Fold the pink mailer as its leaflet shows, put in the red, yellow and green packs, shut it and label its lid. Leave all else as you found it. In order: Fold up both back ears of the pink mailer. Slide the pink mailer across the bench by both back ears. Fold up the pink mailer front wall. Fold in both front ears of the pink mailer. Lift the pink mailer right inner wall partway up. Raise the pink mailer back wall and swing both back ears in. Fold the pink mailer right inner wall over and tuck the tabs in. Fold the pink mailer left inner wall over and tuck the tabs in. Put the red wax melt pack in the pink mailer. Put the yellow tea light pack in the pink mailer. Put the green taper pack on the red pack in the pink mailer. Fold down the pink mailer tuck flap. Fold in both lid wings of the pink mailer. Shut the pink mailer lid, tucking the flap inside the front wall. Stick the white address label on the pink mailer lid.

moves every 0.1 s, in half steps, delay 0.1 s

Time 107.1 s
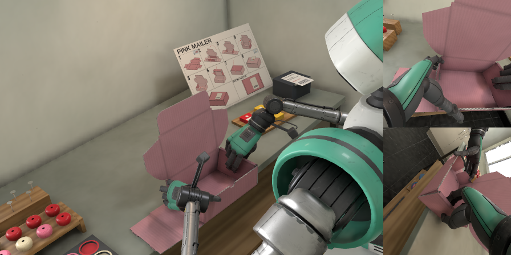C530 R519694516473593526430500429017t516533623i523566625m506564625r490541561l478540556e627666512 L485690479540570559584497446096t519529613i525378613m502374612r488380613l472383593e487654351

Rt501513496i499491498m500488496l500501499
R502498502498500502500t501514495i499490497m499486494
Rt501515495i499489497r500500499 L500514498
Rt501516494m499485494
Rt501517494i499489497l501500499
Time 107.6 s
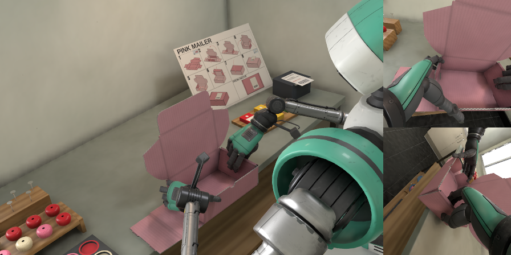C530 R520694515470593523430496428015t516534623i523566625m506563626r490541560l478541555e629666511 L485690478541570559584496446096t520530612i526377612m503373611r488380613l472383593e487654351

Rt502519493i499489497r500500499
Rm499485493
Rt502520492i498488497m499485493
Rt502521491i498488496m499484492r500501499
hold
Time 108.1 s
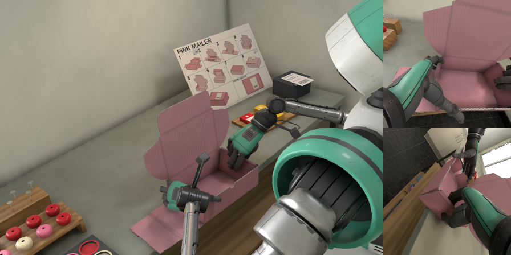C530 R520694515470593523430496428013t516535623i523564625m506562626r490541559l479541554e629666511 L485690478541570559584496446096t520530612i526377613m503373611r488380613l472383593e487654351

Rt502523490i499488495m499484492l500500499
Rt502524490i499487496m499483493r500500499
Rt503525489m500483492
Rt503525489i498489497
Rt504526488i498490497m500484493l500501499
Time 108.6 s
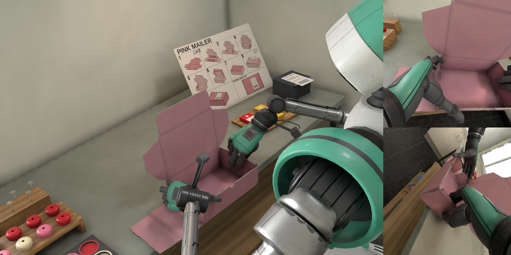C530 R520694516470593524430496428004t515539622i523558623m506557624r490542558l478541553e629666511 L485690478541570558584496446096t520530612i526377613m503373611r488380613l472383593e487654351

Rt504528486i498489496m498483492r500501499
Rt504529485i498488495m497482491
Rt504531484r500501499
Rt504532483i498488495m498482490
Rt505533482m500481489
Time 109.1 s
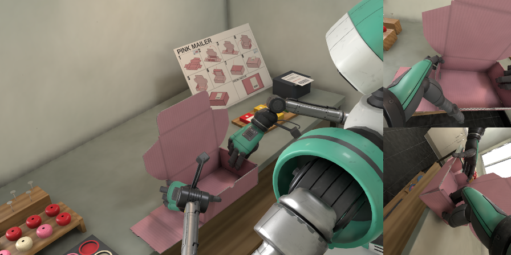C530 R520694516470593523430496428003t515538622i523557624m505556625r490543557l478542552e629666511 L485690478541570558584496446096t520530612i526377613m503373611r488380613l472383593e487654351

hold
hold
R498510500t504525489i499491497m500485492r500500499l500500499
R498520498t503518493i499495499m500488494
R498526498t502514495i499497499m500490495
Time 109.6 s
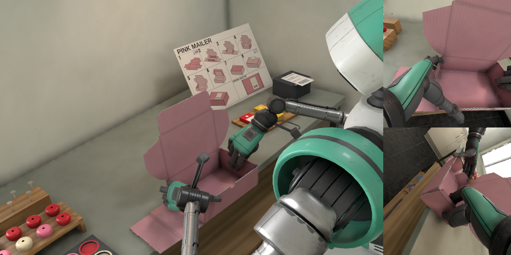C530 R520695516470592523430495428003t515538623i523557624m507556625r490543557l478542551e629666511 L486690478541570559584496446096t520530612i526377613m503373611r488380613l472383593e487654351

R500536498t502512496i500499499m499491496
R498544500t502510497i500497499m500493497
R498544500t502509498i500498500
R500546500t502508498i500499500m500495498
Rt502508498m500496499
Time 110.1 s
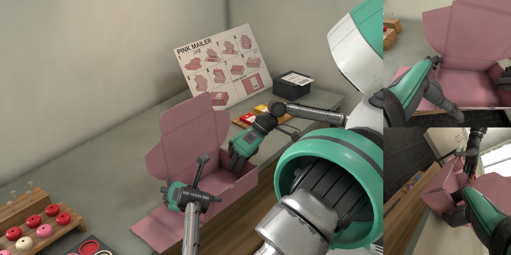C530 R520696516468591525430495428005t514535624i523556624m506555624r490543554l478542551e630667510 L486690478541570559584496446096t520528613i525378613m503373611r488380613l472383593e487654351

Ri500501500
Rt502508498
hold
Rt501508498
Rm500497499
R502544502t501507498
R502548502
hold
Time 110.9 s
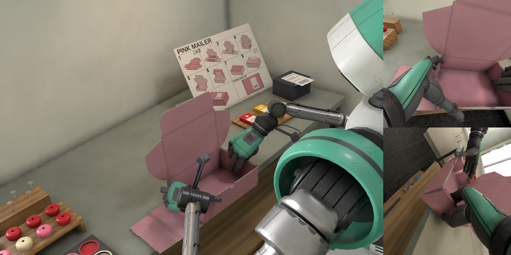C530 R519697515468591525430495428007t514534624i523557624m506554624r490543554l478542551e630667510 L486690478541570559584496446096t520528613i525378613m503373611r488380613l472383593e487654351

hold
hold
R504528501498486488500t502513496i500498499m499496498
R504512501502476486500t502516495i499497499m499494497
R502508502503480490500i499497499
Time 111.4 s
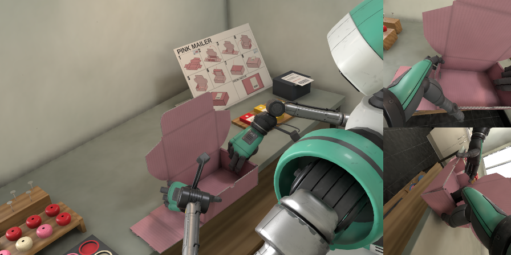C530 R520697516469592524435498424006t515535624i523557624m506555625r490543554l478542551e629667511 L486690478541570559584496446096t520528613i525379613m503373611r488380613l472383593e487654351

Rt502515495i499496499m500493497
hold
Ri500495498
Rt502518494i499493498m499491496 L500510500500502500500
R500508498505504493500t503528487i498488495m499486493 L500500502500504500500
R499508496511508489500t504530485i498487495m499485492 L502484504502504500500
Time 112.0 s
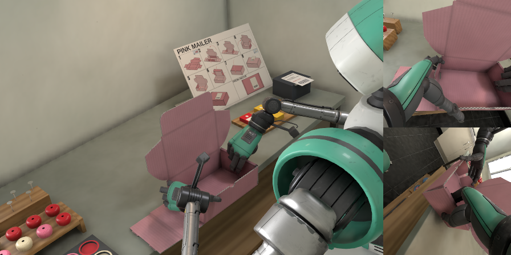C530 R520697516470593523439500421005t515536624i523557624m506554625r490543555l478542551e627666512 L486690478541570559584496446096t520529613i525379614m502374611r488380613l472383593e487654351

R499508496514510486500t503531485i498486494m497484492 L501468496504504499500
R501508496514508486500t503530486i498487495 L500452486t498499501r500495496l499496496
R501506496515508488500m501485493 L496444472t499504498i499497499m501500501
R503508496514510486500t502529487i499490496m497487493 L496442468m500499500
R504508498514510486500t502526489i499492497m498489494 L497464478i500498499
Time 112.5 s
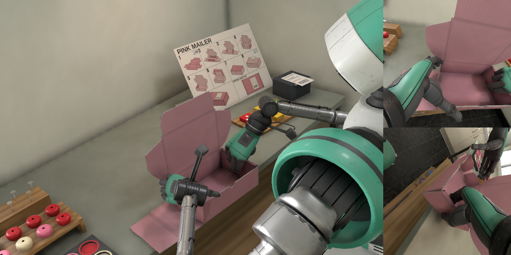C530 R520697515481591536434515426004t516536624i523555624m507553624r490543556l478542551e624665513 L486681476542569558583497444096t515528614i521378613m504376613r488376610l471380590e486648348

R502506498515510488500t502523490i499493497m501491495 L499488492
R502506500511506491500t502523491i499494498m501492496
Rt502522491i499495498
R502504502 L500500500
Rt501523491
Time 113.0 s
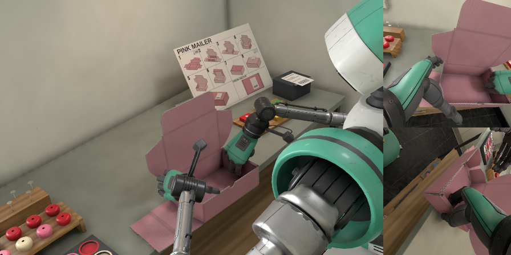C530 R520697515491589545432527432004t515535624i523555624m505553624r490543556l478542551e620665514 L485677473542569558583497444096t515531612i521376612m504375613r488375609l471379589e485644345

Rt501525490i499494498m500491496
Rt501526489i499493498m500490496
R502502502
R502498502
R497496508502494498500t501525490
R488496520502486498500t499517494i500497499m500494497
R484500520500486500500t499516495m500495498
R491500511500492500500i500498499
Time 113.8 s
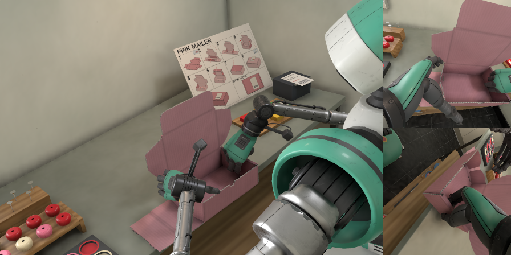C530 R519696517489589545435528429005t515534624i523555624m505553625r490543556l478542551e619664515 L485677473542569558583497444096t515531612i521376612m504375613r488375609l471379589e485644345

Rm500496498
Rt499516494
R500500500t499515494
R500504500
R500508500t499517494i500496499m500494498
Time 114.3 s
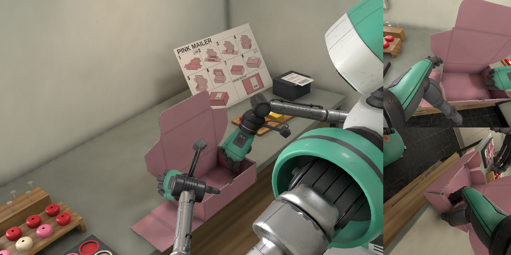C530 R518696518488589544438528427005t515535624i523556624m506553625r490543556l478542551e618663515 L485677473542569558583497444096t515531612i521376612m504375613r488375609l471379589e485644345

R500508500t499520493i499495499
Rt499523491i499494498m500492497
Rt500525490i499494498m499492496
Rt500527488i499493497m499491495
hold
Rt500526489m500491496 Li500501501m500501501
Lt500496503i498505504m500515503r500509504l500501501
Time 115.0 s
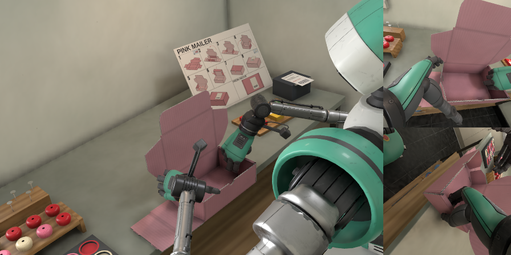C530 R518697518487589545437528427004t515535624i523556624m506553624r490543556l478542551e618664515 L485677473542569558583497444096t515531612i521376612m504375613r488375609l471379589e485644345

Lt502491507i496511509m500556497r499541507l501521514
Lt497484510i495516510m501571477r501576483l505557514
Lt500485508i496515508m502557463r502570459l508576485
Lt502490505i498509504r503539453l506556457
Lt501496502m501508485r501510476l503523461
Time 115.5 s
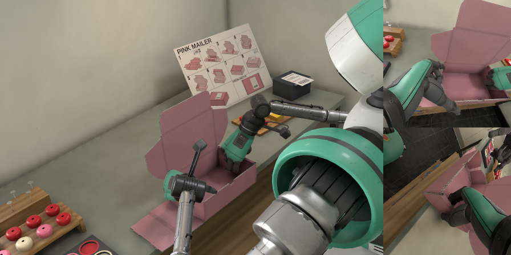C530 R518697518487589545437528427005t515535624i523555624m507553624r490543556l478542551e618664515 L485677473542569558583497444078t514515622i516393623m505452587r489456584l477452592e485644345

Lm501502493r501501493l501502480
Lm501502494r500500498
Rt499525489i499494498m499492496 L493500495497502506500t500494501i500505501m500501496r500500496
Rt499524490i499495498 L486502486490504517500t500489502i500511502l500500499
L479504479485506526500t500485501i500512501
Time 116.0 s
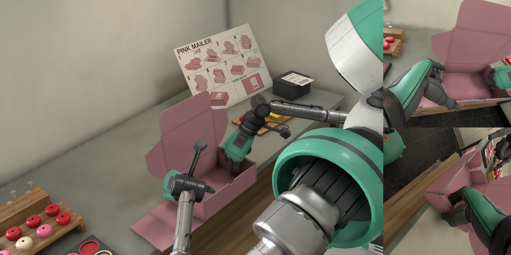C530 R518697518487589545437528427005t515535624i523556624m507553624r490543556l478542551e618664515 L484677472541572557582499443066t515509624i515399625m506456574r490460567l479461560e485643345

L477506477484508528500t500487496i500507499
L477508475484508528500t500490492i500504498
Rt499525489 L479508475484506528500t500489485i500506490
L479506477486506528500t500491486i500511483
L477506477486506528500t500495491i501510484
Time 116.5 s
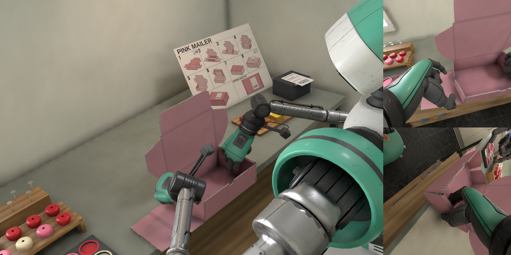C530 R518697518487589545437528427005t515535624i523556623m507553624r490543556l478542551e618664515 L479679466525586545578509438040t516490616i515413624m506456574r490460566l479461560e484639343

L477508475484506530500t500497496i500503494
Rt499527488i499493498m499490496 L476508473482508533500t501494498i500502502m500500499r500500499l500500499
L476512471482508533500t500499499i500501499m501500500l501500500
L474516469484508532500t500497499i500503498m500501500
Rt499526489i499494498m499491496 L476520471488506530500t501491498i502510495m500500498r500500498l500500498
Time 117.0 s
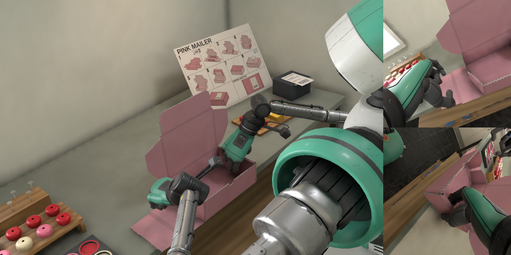C530 R518697518487589545437528427005t515535624i523556624m507553625r490543556l478542551e618664515 L471682457499596529569521431027t516482606i516423609m507456574r490460566l479461559e484635341

Rt498525489 L478524473491506525500t501500500i500501499m499500500r500500501l500500501
Rt498524490i500495498m499492496 L483528474495504521500t500503501m500500501r500500501l500500501
Rm499492497 L484534474498504516500
Rt498523491i500496499m499493497 L486542474504502512500
Ri499496499 L484556468507502509500
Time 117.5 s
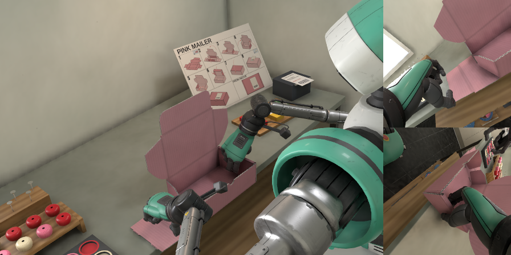C530 R518697518487589545437528427005t515535624i524556624m506553625r490543556l478542551e618664515 L466689450481595524560531426025t516481607i516425608m506457574r490460566l479461560e486632337

L486552472507502507500
L494528485
hold
hold
hold
hold
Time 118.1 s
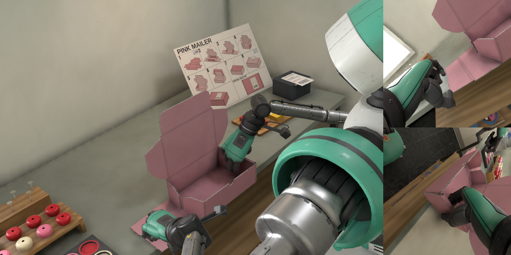C530 R518697518487589545437528427005t515534624i523556624m506553624r490543556l478542551e618664515 L464697445478593528558536427026t516482607i516425608m506457574r490460566l479461560e488630334

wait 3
L500526500507494505500
L502550500513488510500
L500554502516486512500e511556511
L493540509511488511500
L482524518507494507500
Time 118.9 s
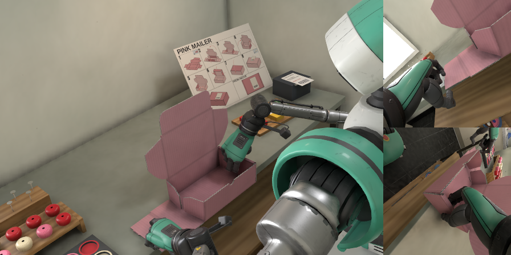C530 R518697518487589545437528427005t515534624i523556624m506553624r490543556l478542551e618664515 L463705446471590532561544434026t516482607i516425608m506457574r490460566l479461560e489638335

L477508525
L479490523500500500500
L486478516496504497500
L495464509491510493500
L503450508489516491500
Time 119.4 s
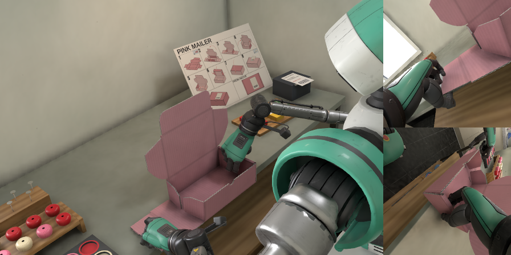C530 R518697518487589545437528427005t515534624i523556624m506553624r490543556l478542551e618664515 L459706450468589534561546436026t516482607i516425608m506457574r490460566l479461560e489643338

L511446511489524491500
L514448514489530491500t500499499
L516450516491534493500
L518454518491536493500
L522462517491536495500
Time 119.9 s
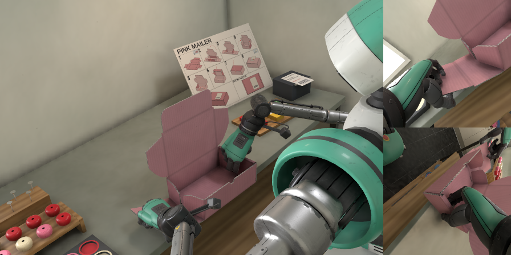C530 R518697518487589545437528427005t515534624i523556624m506553624r490543556l478542551e618664515 L462693454481593531547536420026t516482606i516425608m506457574r490460566l479461560e486632337

L523466519491536495500
L523470521491536495500
L523470521491536495500t501500500
L527474523492536497500
Rt498524490m500494498 L529474524492536497500
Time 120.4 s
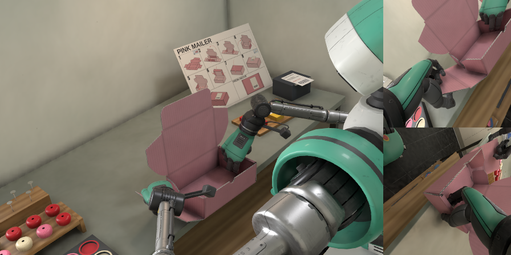C530 R518697518487589544437527427005t515534624i523556624m506553624r490543556l478542551e618664515 L468684458493596527520528406026t516482606i516425608m506457574r490460566l479461560e483628339

L529476524492536497500e484506530
L530476526492538499500e483508537
L532478528492538499500
L534480530492536499500
L536482532492536501500
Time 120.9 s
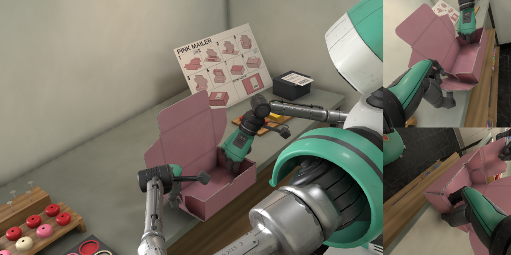C530 R518697518487589545437528427005t515535624i523556624m507553625r490543556l478542551e618663515 L476678465502598521489521403026t516482607i516425608m506457574r490460566l479461560e479631348

L539482535492536503500
L543484539492536503500
Rt498523491 L543488539494532501500
L529492524496520501500
Lt500499499
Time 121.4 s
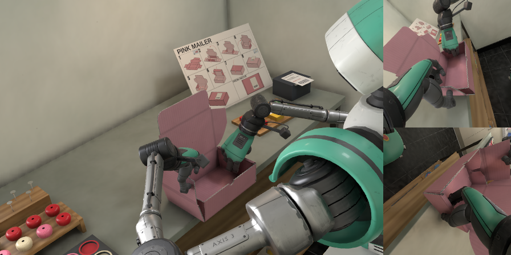C530 R518697518487589545437528427005t515535624i523556624m507554625r490543556l478542551e618664515 L485674473506599514461515409026t516482607i516425608m506457574r490460566l479461560e475636363

Rt498522491
L500502500500500500500
L496502499t501500500
L479508481500506500500
L458514459500512500500
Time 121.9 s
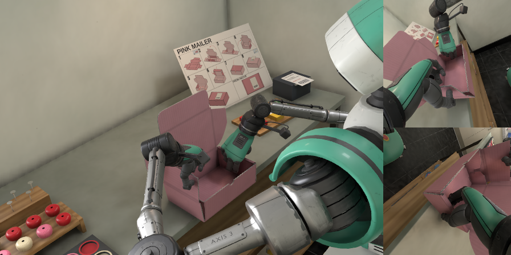C530 R518697518487589545437528427005t515535624i523556624m507554625r490543556l478542551e618664515 L488674475506599512455514412025t517481606i516425608m506457574r490460566l479461560e474637365

L449522448502514498500
L447522448502514498500
L452508460502514498500e502490482
L456486473500512500500t499500501
L460456489
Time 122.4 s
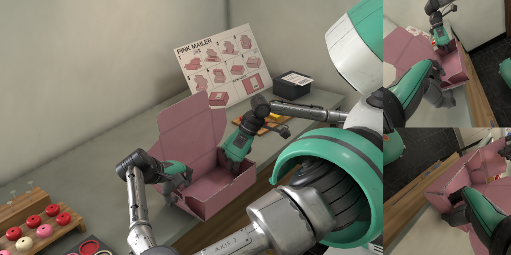C530 R518697518487589545437528427005t515535624i523556624m507553625r490543556l478542551e618664515 L477678464508599513446515417025t517481606i516425608m506457574r490460566l479461560e476636358

L466438500496504502500t499500500
L480454503
L492482501
hold
hold
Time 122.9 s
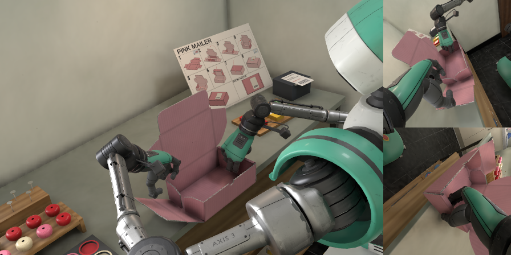C530 R518697518487589545437528427005t515535624i523556624m507554625r490543556l478542551e618664515 L469668461508599511442514420025t516481606i516425608m506457574r490460566l479461560e475633360

hold
Lt501502504i500497506m500500504
Lt502509513i501487514m499498521
Lt501520517i505477516m498477542
Lt497526512i506476509m500445544
Lt498521504i505487503m501447527
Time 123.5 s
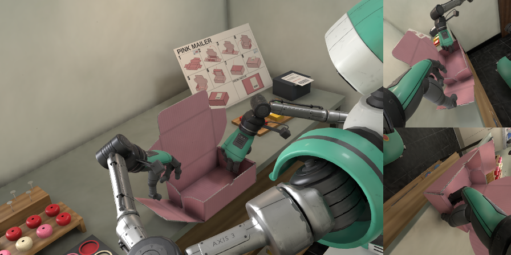C530 R518697518487589545437528427005t515535624i523556624m507554625r490543556l478542551e618664515 L469668461508599511442514420056t518496622i519404625m505446609r490460566l479461560e474633360

Li504495500m502464508
Lt500504499i502498500m501483500
hold
L498500500502500500500t499498501i500504501m500502499
L485502492509504507500t500492501i500509500m500511499
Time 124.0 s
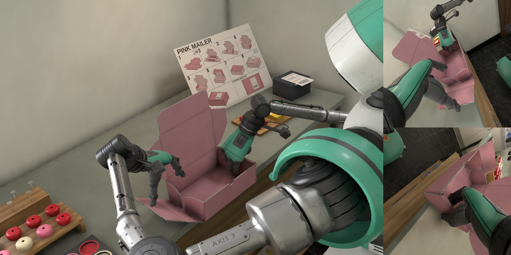C530 R518697518487589545437528427005t515535624i523556624m507554625r490543556l478542551e618664515 L469668462508599511442514420096t515512623i523396625m506395626r490460566l479461560e474633360

L470506484518508512500t500488501i500510500m500511500
L463508479520512516500t500487501i500508499m500512500
L461510477522512517500i500508499m500505500
Ri500497499 L458512475522512517500i500505500m500505500
L456512473524510517500t500497498i500504500m500504500
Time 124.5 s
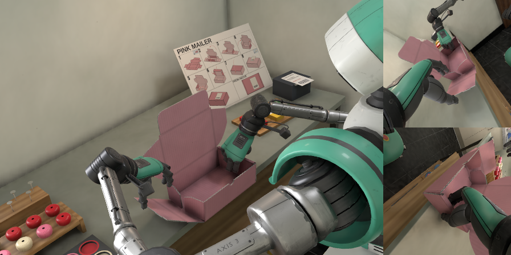C530 R518697518487589545437528427005t515535624i523556624m507554625r490543556l478542551e618664515 L460670457497596527434519427070t515496626i523411625m506410625r490460566l479461560e476633354

L456516473522510513500t500501500i500504500l500500499
L456518471521508509500t500488500i500509500m500509499r500500498l500500498
L458524469518506502500t500498500i501500500m500501500r500500499l501500500
L459530467515502494500t500490499i500503500m500504499r500500499l501500499
L468540472513502490500t500504499i500495500m500496500r500500501l500500501
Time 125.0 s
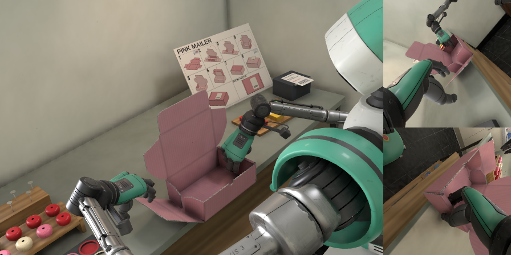C530 R518697518487589545437528427005t515535624i523556624m507554625r490543556l478542551e618664515 L449675450493589545428526436058t515490625i524417625m506417625r490460565l479461559e479633348

L479548481511502491500i500497500e504518503
L489554491509502491500t500505500e502522512
R502506500 L498554500507502493500e502522514
L502536504505502495500
L500512502
